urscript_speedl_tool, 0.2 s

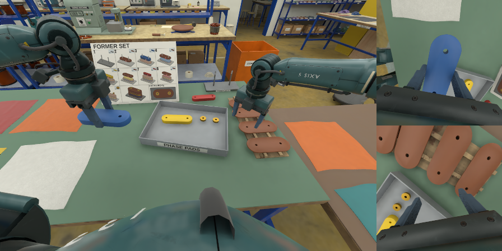R 225 379 416, 3 100 6, 72 2 -69, 86. L -251 283 322, 0 100 1, 10 -1 100, 55. Base. Head 8 45. Camera 1317, 0 71 71, 100 0 0

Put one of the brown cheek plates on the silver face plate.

speedl(in_tool([0.012, 0.099, -0.016, -0.06, -0.13, 0.62]), a=5) # right
rq_move(55) # right
speedl(in_tool([0.000, 0.000, 0.000, 0.00, 0.00, 0.00]), a=5) # left
rq_move(150) # left
set_base([0.000, 0.000, 0.00])
set_head([0.00, 0.00])
